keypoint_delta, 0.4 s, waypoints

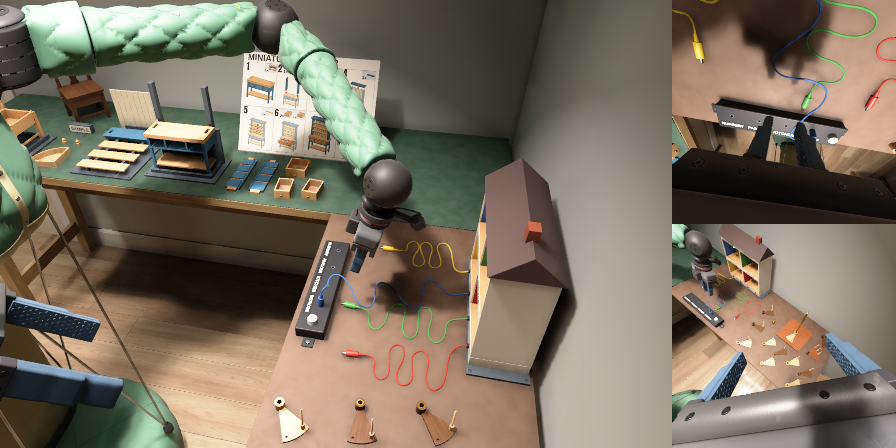R -208 346 254, 73 65 22, 54 -34 -77, 110. L 38 711 757, -24 97 7, -25 1 -97, 30. Base. Camera 1595, -1 63 78, 100 1 0

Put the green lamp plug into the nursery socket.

R500500500 L514559494476493508480493507 B500500500
